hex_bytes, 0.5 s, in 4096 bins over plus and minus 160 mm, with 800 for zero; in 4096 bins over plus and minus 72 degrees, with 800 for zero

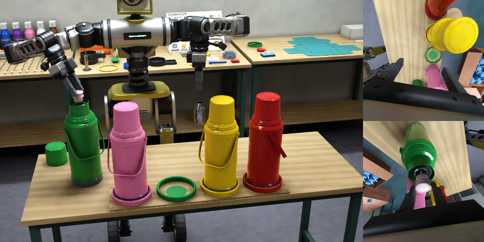R -396 592 1596, 46 88 -13, 27 0 96, 38. L 59 564 1593, 0 100 -1, -8 -1 -100, 97. Base. Camera 973, -1 41 91, 100 1 0

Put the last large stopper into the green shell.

8D38019778097FD7FABD18008008008008008001F0800800800
